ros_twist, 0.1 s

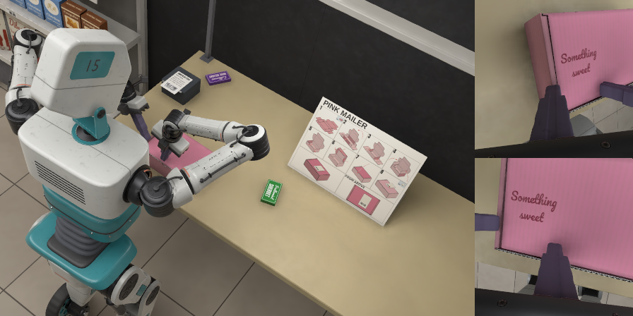R 371 -30 86, 11 23 -97, -8 -97 -24, 0. L 407 79 85, -4 -48 -88, -9 -87 48, 0. Base. Camera -643 -747 1635, 58 25 -77, 52 -85 11

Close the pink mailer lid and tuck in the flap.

right_twist: {linear: {x: 0.009, y: -0.001, z: 0.123}, angular: {x: 0.00, y: 0.00, z: 0.00}}
right_gripper: {position: 0.000}
left_twist: {linear: {x: 0.001, y: 0.001, z: 0.139}, angular: {x: 0.00, y: 0.00, z: 0.00}}
left_gripper: {position: 0.000}
cmd_vel: {linear: {x: 0.000, y: 0.000}, angular: {z: 0.00}}
